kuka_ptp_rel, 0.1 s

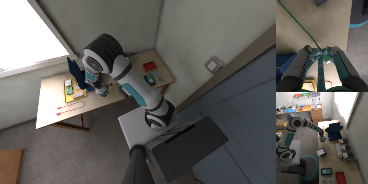R joints -34 40 107 -11 34 -72, 494 261 906, 5 -10 -99, -42 90 -11, 17, tips 0 -12 145, 10 -3 144, 15 12 146, -14 11 146, -11 -3 144. Torso joints 766. Base. Camera 0 161 1693, 42 -21 -89, -44 -90 0

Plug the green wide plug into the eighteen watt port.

PTP_REL {A1 0.35, A2 0.08, A3 -0.39, A4 0.15, A5 0.45, A6 0.98}
GRIP(2.0)
